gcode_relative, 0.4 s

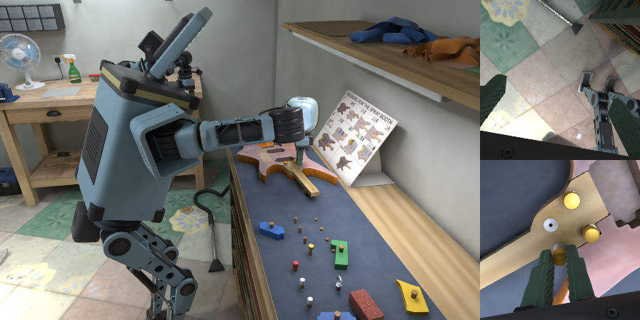R 566 -231 84, 0 0 -100, 55 84 0, 14. L 374 415 191, 1 0 -100, -2 -100 0, 110. Base. Camera -233 -1136 711, 45 77 -46, 86 -51 -2

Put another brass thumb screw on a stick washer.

T1 G91 G1 X0.0 Y0.3 Z-8.7 A0.0 B0.0 C0.0 S0.1
